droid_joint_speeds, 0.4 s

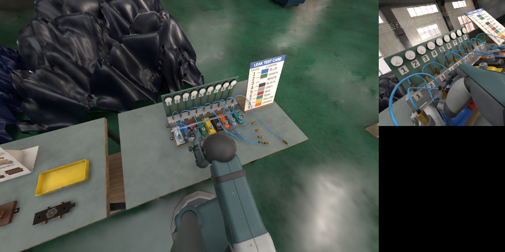R joints -85 69 108 -75 74, 78 615 882, -51 80 -33, 82 56 9, 2, tips 19 35 106, 19 58 106, 6 45 63. Torso joints 708. Base. Head 70 60. Camera -37 236 1643, 17 47 -87, 94 -34 0

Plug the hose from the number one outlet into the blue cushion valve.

[0.00, 0.12, -0.08, -0.16, -0.16, 1.00, 0.000, 0.000, 0.000, 0.000, 0.000, 0.000, 0.000, 0.000, 0.000, 0.000, 0.000, 0.000, 0.000, 0.00, 0.00]
